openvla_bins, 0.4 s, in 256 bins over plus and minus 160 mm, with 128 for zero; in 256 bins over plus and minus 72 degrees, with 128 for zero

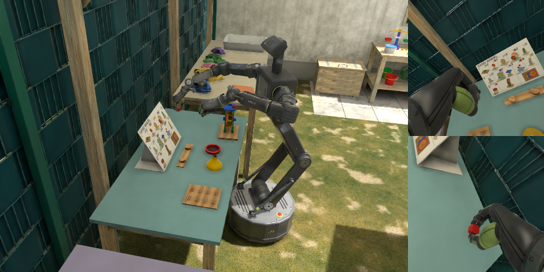R -198 -209 2666, -2 86 52, -85 26 -46, 19, tips 15 28 124, 23 63 125, 6 61 125, -10 43 56, -22 42 51. L 0 -114 1900, -29 72 63, 95 31 8, 0, tips 26 -47 82, 17 -53 126, 6 -43 79, -10 -40 70, -24 -38 66. Base. Camera 1282, 2 -85 -52

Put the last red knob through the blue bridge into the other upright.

131 128 116 128 122 124 11 128 128 128 128 128 128 128 128 128 128 128 128 128 128 128 128 128 128 128 128 128 0 127 129 128 128 131 127 128 127 125 128 128 127 129 128 127 128 128 128
